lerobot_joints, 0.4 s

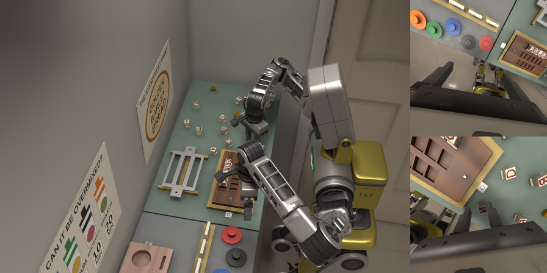R joints 96 59 -78 132 104 -101 31, 312 -200 58, 0 0 -100, 69 -72 0, 35. L joints 155 50 -117 106 -45 104 -124, 325 229 242, 0 0 -100, 7 -100 0, 110. Torso joints 368. Base. Camera 345 1084 1382, 8 -70 -71, -99 -10 -2
{"right_j1.pos": 96.3, "right_j2.pos": 58.9, "right_j3.pos": -77.8, "right_j4.pos": 131.9, "right_j5.pos": 104.3, "right_j6.pos": -100.5, "right_j7.pos": 31.1, "right_grip.pos": 32, "left_j1.pos": 155.1, "left_j2.pos": 49.8, "left_j3.pos": -117.1, "left_j4.pos": 106.4, "left_j5.pos": -45.4, "left_j6.pos": 104.1, "left_j7.pos": -124.0, "left_grip.pos": 100, "t1.pos": 368.5, "forward.pos": 0.0, "left.pos": 0.0, "turn_left.pos": 0.0}

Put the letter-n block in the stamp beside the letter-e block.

{"right_j1.pos": 95.3, "right_j2.pos": 63.4, "right_j3.pos": -78.0, "right_j4.pos": 134.3, "right_j5.pos": 103.4, "right_j6.pos": -100.4, "right_j7.pos": 32.1, "right_grip.pos": 32, "left_j1.pos": 155.0, "left_j2.pos": 49.8, "left_j3.pos": -117.1, "left_j4.pos": 106.4, "left_j5.pos": -45.4, "left_j6.pos": 104.1, "left_j7.pos": -124.0, "left_grip.pos": 100, "t1.pos": 368.5, "forward.pos": 0.0, "left.pos": 0.0, "turn_left.pos": 0.0}
